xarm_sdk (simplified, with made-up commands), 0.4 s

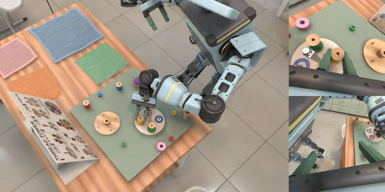R 326 -61 275, -21 74 -64, 83 48 28, 110. L 595 278 72, 45 51 -73, 76 -66 0, 28. Base. Camera 816 772 1202, -22 -46 -86, -90 43 0
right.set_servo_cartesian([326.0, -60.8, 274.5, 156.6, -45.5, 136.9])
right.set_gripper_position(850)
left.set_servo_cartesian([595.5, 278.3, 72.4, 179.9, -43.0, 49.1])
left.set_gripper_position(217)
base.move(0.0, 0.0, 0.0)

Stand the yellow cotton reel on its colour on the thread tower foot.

left.set_servo_cartesian([595.4, 278.3, 72.0, 179.9, -43.0, 49.1])
left.set_gripper_position(333)
